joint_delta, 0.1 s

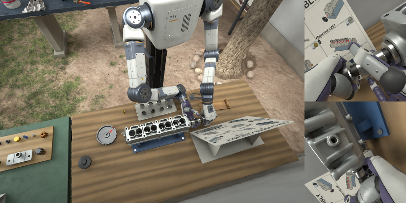R joints 50 18 -116 91 -35 -92 -79, 528 -54 119, 88 17 44, 47 -29 -83, 63, tips 15 10 124, 20 93 124, 4 83 125, -12 84 122, -27 86 109. L joints 18 12 -44 95 -3 -60 43, 544 5 50, 13 -14 -98, -98 14 -15, 0, tips 17 -43 120, 20 -56 122, 5 -34 106, -9 -31 74, -19 -33 68. Torso joints 826. Base. Camera 721 -444 950, -44 22 -87, 44 90 1

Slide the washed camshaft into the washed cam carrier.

R505504501516501492488485t500500500i501480501m500500500r500500500l500500500 L502493493495495495498500t500484493i500508497m500503498r500500500l501500500 B500500500
